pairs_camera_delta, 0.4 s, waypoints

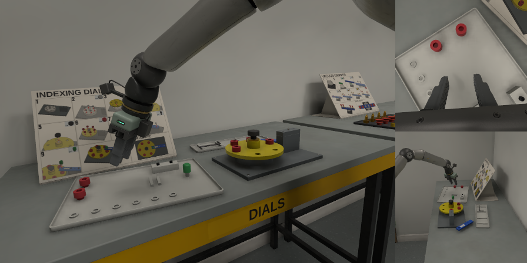R -190 63 543, -37 88 28, 19 -22 96, 40. Camera 260, -6 -97 -22

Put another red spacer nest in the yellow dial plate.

position x=-93 y=+44 z=-28 rotation rx=+0.1 ry=+5.5 rz=+0.4
